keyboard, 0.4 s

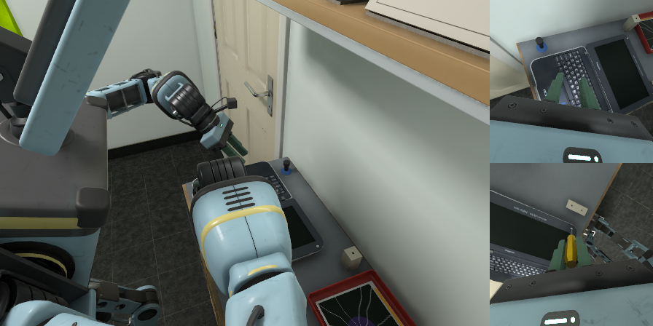R -47 527 338, -1 100 1, -55 1 -83, 19. L -28 517 642, 63 77 -12, -19 0 -98, 31. Base. Camera 663, -2 65 76, 100 3 0

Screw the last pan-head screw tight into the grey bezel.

R> r7 q24 x19
